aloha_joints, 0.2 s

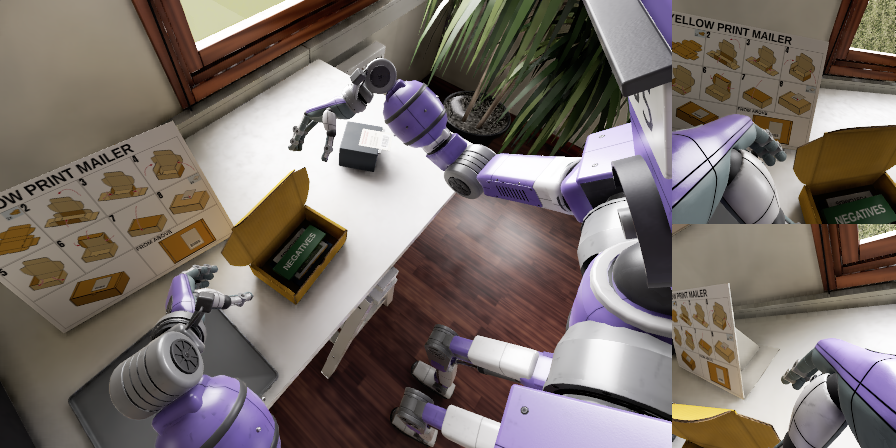R joints 69 23 -2 83 59 -85 33, 622 -175 928, -10 77 -63, 98 -4 -21, 80, tips 15 0 124, 21 95 127, 4 97 125, -13 97 122. L joints 61 32 -7 100 63 -84 35, 562 172 924, -13 -64 -76, -99 3 14, 77, tips 15 -2 124, 21 -92 125, 4 -96 125, -13 -97 122. Torso joints 379. Base. Camera 302 250 1464, 26 -46 -85, -85 -53 3
[1.068, 0.555, -0.121, 1.753, 1.091, -1.474, 0.611, 0.81, 0.015, -0.002, 0.124, 0.021, -0.092, 0.125, 0.004, -0.096, 0.125, -0.013, -0.097, 0.122, 1.201, 0.401, -0.033, 1.449, 1.035, -1.478, 0.575, 0.84, 0.015, 0.000, 0.124, 0.021, 0.095, 0.127, 0.004, 0.097, 0.125, -0.013, 0.097, 0.122, 0.379, 0.000, 0.000, 0.000]

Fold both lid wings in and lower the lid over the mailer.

[1.160, 0.520, -0.094, 1.571, 1.172, -1.480, 0.592, 0.71, 0.015, -0.008, 0.124, 0.021, -0.088, 0.125, 0.004, -0.091, 0.125, -0.013, -0.092, 0.122, 1.187, 0.391, -0.035, 1.459, 1.025, -1.461, 0.584, 0.80, 0.015, 0.005, 0.124, 0.021, 0.104, 0.125, 0.004, 0.092, 0.125, -0.013, 0.092, 0.122, 0.379, 0.000, 0.000, 0.000]
